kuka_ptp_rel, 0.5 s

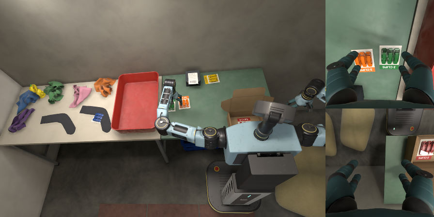R joints 72 95 -53 139 105 -101 -44, 318 -317 216, 0 0 -100, 0 100 0, 93, tips 19 -55 131, 19 54 131, -19 54 131, -19 -54 131. L joints 71 75 -70 89 86 -92 -77, 477 454 114, -3 -1 -100, -1 100 -1, 93, tips 18 55 131, 19 -55 131, -19 -54 131, -19 54 131. Torso joints 666. Base. Camera -322 332 1390, 50 14 -85, 2 -99 -15

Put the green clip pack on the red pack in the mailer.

R: PTP_REL {A1 0.01, A2 0.04, A3 0.00, A4 0.06, A5 0.02, A6 0.02, A7 0.02}
R: GRIP(93.1)
L: PTP_REL {A1 1.20, A2 -3.05, A3 -0.23, A4 -8.23, A5 -0.61, A6 0.14, A7 -5.17}
L: GRIP(93.5)
